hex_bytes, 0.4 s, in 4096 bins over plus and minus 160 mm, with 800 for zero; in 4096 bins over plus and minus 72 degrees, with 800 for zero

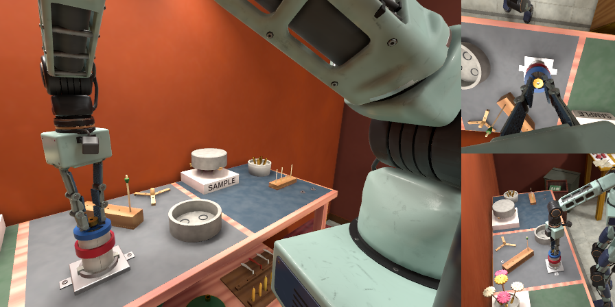R -296 251 423, 0 100 0, -48 0 -88, 23. Base. Camera 389, 0 26 97, 100 -1 0

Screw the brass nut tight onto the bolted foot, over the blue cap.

80080080080480740CBAC800800800
